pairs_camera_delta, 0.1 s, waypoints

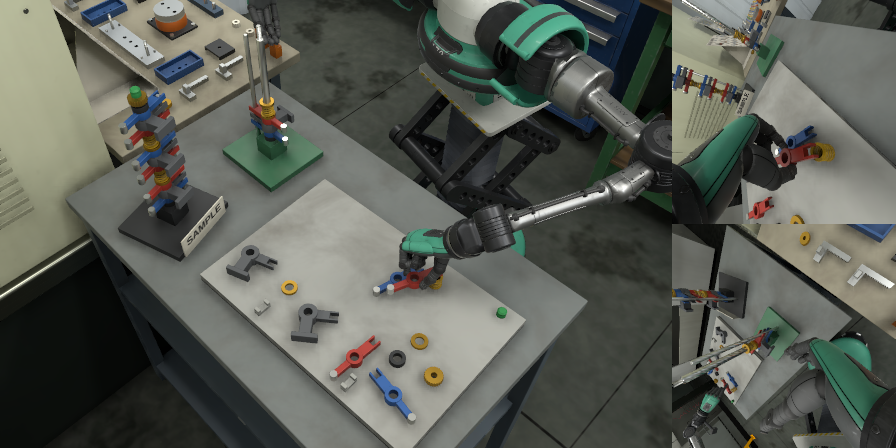R -132 -450 1444, 51 75 -41, -41 63 65, 96, tips 15 -12 123, 21 106 124, 4 106 125, -13 107 122, -28 104 102. L 148 97 1224, -22 78 59, 68 55 -48, 13, tips 15 -27 125, 15 -66 125, 7 -45 63, -10 -43 56, -22 -42 51. Base. Camera 1079, -1 -63 -77

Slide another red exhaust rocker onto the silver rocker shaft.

R: position x=+0 y=+0 z=+0 thumb thumb_x=+0 thumb_y=+0 thumb_z=+0 ring ring_x=+0 ring_y=+0 ring_z=+0 little little_x=+0 little_y=+0 little_z=+0 | L: position x=-22 y=-16 z=+12 rotation rx=+0.0 ry=-7.0 rz=-7.6 grip=-13 thumb thumb_x=+1 thumb_y=-13 thumb_z=-3 index index_x=+2 index_y=+12 index_z=-3 middle middle_x=+0 middle_y=+0 middle_z=+0 ring ring_x=+0 ring_y=+0 ring_z=+0 little little_x=+0 little_y=+0 little_z=+0 | base forward=+0 left=+0 turn_left=+0.0
